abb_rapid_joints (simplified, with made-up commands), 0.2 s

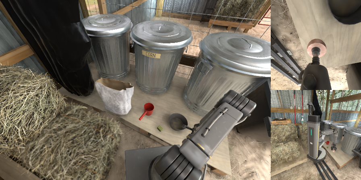R joints 57 69 2 106 119 -2 -58, 289 -330 115, 4 -5 -100, 88 -47 6, 0. Torso joints 113. Base. Head -6 48. Camera 18 144 1037, 66 -7 -74, -10 -99 0
MoveAbsJ [57.4,68.9,2.3,106.2,119.2,-2.3,-57.9], v10, fine, tool0;
g_MoveTo 0.0;
Set_torso [113.0];
Set_base [0.0,0.0,0.0];
Set_head [-5.8,48.1];

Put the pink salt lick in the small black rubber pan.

MoveAbsJ [57.5,67.2,8.4,104.2,118.6,-8.4,-60.5], v300, fine, tool0;
